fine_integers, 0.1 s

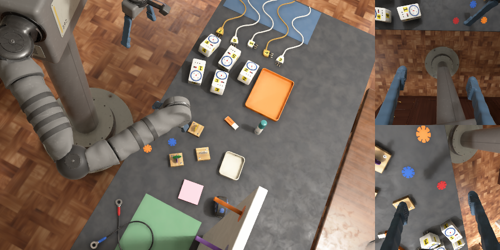R 509 -168 111, -12 33 -94, -92 33 23, 124. L 340 2 347, 0 0 -100, -36 -93 0, 124. Camera 592 -737 1390, -1 40 -92, 97 24 9
50887,-16807,11095,-16896,24887,5267,12400,34019,176,34709,-30878,5749,4,12400

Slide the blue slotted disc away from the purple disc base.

52162,-19116,11244,-18363,24801,3204,12400,34019,168,34709,-30888,5754,1,12400
